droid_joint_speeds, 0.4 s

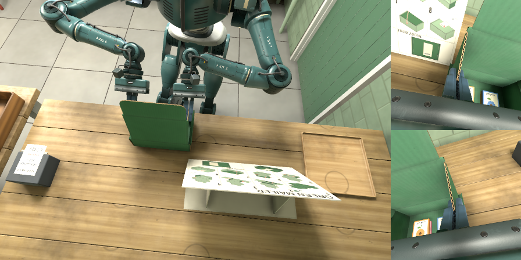R joints 88 40 -98 123 27 -74 88, 522 -97 159, 82 11 -57, 14 -99 0, 3. L joints 72 32 -83 125 21 -105 92, 489 110 159, 80 16 -57, 20 -98 0, 3. Torso joints 333. Base. Camera 820 210 829, -40 -9 -91, -25 97 2

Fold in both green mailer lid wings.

[-0.36, 0.01, -0.34, 0.18, -1.30, -0.23, 0.57, 0.97, -0.11, -0.11, -0.64, 0.07, -1.01, -0.21, 0.42, 0.97, 0.001, 0.000, 0.000, 0.000]
